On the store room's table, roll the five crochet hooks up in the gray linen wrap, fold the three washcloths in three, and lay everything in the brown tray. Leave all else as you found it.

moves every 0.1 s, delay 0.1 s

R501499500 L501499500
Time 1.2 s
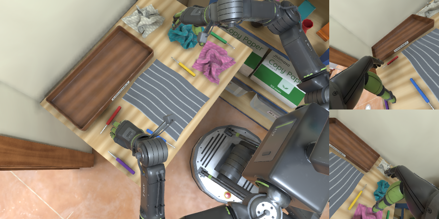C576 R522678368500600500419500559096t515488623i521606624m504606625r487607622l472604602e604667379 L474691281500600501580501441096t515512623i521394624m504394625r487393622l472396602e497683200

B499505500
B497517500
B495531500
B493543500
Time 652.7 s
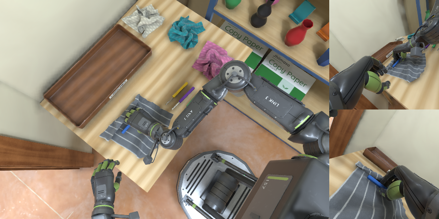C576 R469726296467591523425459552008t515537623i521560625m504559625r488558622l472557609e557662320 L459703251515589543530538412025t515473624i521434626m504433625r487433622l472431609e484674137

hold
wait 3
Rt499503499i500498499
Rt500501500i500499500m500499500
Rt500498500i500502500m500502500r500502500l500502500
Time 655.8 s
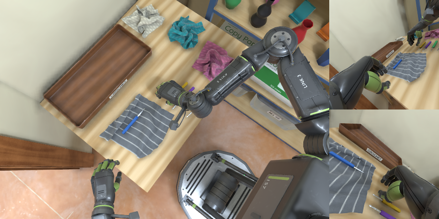C576 R503715320489599510426485565021t515529625i521565626m504565626r488566622l472568609e586648340 L459703251515589543530538412025t515473624i521434626m504433625r487433622l472431609e484674137

R527504518496503495500e524497506
R524505517497502496500e522497505
R520507516498501498500e520500504
R514510513499501499500e515505503
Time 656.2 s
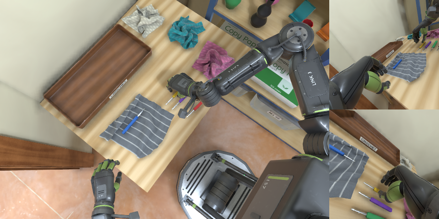C576 R514718328495600505428493569023t515528625i521565626m504566626r488566622l472569609e600647344 L459703251515589544530538412025t515473624i521434626m504433625r487433622l472431609e484674137

R509514508e506508501
R504510504
R501504501500500500500
hold
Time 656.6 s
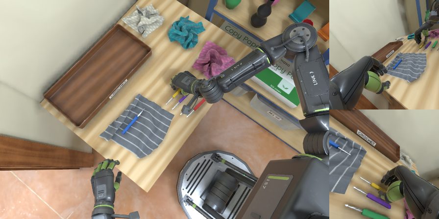C576 R516722331496600504428494569023t515528625i521565626m504566626r488566622l472569609e602649344 L459703251515589543530538412025t515473624i521434626m504433625r487433622l472431609e484674137

hold
hold
R501502500
R501505500
R501508500
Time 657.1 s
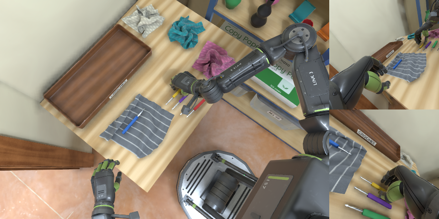C576 R516723331496600504428494569023t515528625i521565626m504566626r488566622l472569609e601649344 L459703251515589543530538412025t515473624i521434626m504433625r487433622l472431609e484674137

R501509500
R501508500
R501507500
hold
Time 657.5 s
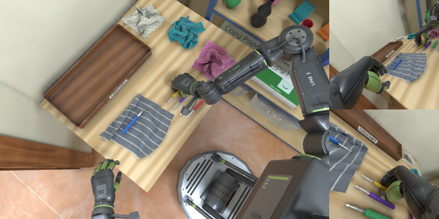C576 R516727331496600504428494569023t515528625i521565626m504566626r488566622l472569609e601651344 L459703251515589543530538412025t515473624i521434626m504433625r487433622l472431609e484674137

hold
hold
Rt500504499i500496499m500498499r500498500l500497500
Rt501508498i500494498m501497499
Rt501509498i500494498r500496500l500495500
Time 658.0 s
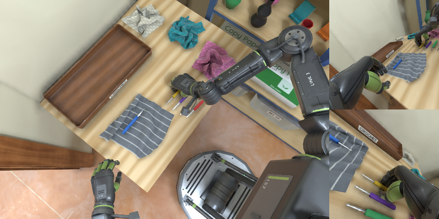C576 R516727331496600504428495569022t515528624i521565626m504566625r488565622l472568609e600652344 L459703251515589543530538412025t515473624i521434626m504433625r487433622l472431609e484674137

Rt501507498i500496499
R501499499t499499501i500501501m500497500
Rt500497501m500500501r500496500l500497500
Rt500502500i500499500m499500500
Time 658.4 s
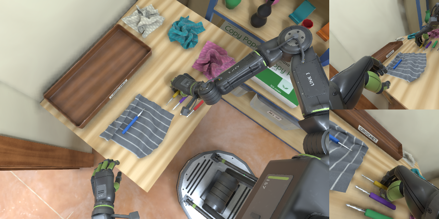C576 R516728331496600504428494569011t516535623i521560625m504563625r488562622l472563609e600652344 L459703251515589543530538412025t515473624i521434626m504433625r487433622l472431609e484674137

Rt501507498i500495498m500498499r499500500l500501500
Rr500499500l500499500
Ri500496499r500497500l500497500
R501499500
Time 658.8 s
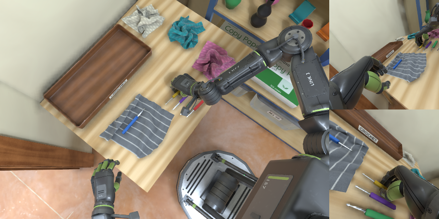C576 R516728330496600504428494569009t516536623i521559624m504561624r488560622l472562609e600652344 L459703251515589543530538412025t515473624i521434626m504433625r487433622l472431609e484674137

Rr500498499
Rt500505499r500498499
hold
Rr500499500l500499500
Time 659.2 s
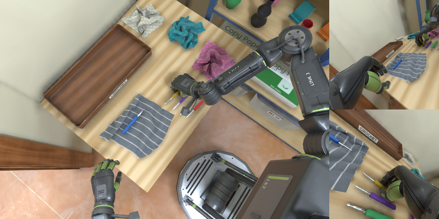C576 R516728330496600504428494569009t516536623i521560625m504560624r488558622l473559609e600652344 L459703251515589543530538412025t515473624i521434626m504433625r487433622l472431609e484674137

Rt500506498i500495499m500499500
hold
hold
R501493500m500499500l500499500
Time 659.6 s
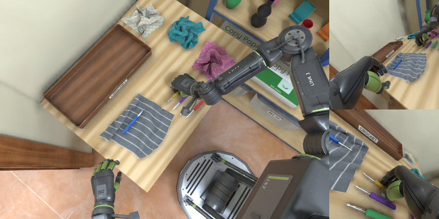C576 R516728330496600504428494569008t516536623i521559625m504560624r487558622l473558609e600652344 L459703251515589543530538412025t515473624i521434626m504433625r487433622l472431609e484674137

R501487500
R500482499r500498499
R498481496500499501500
R492481492502498502500
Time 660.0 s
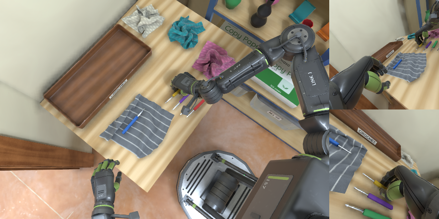C576 R516723330496600504428494569008t516536623i521559625m504559624r487558622l473557609e601650344 L459703251515589543530538412025t515473624i521434626m504433625r487433622l472431609e484674137

R487484487503497503500e488494498
R483488483504496504500e481496496
R480490482505495505500e479499495
R478492480505496506500e476502494
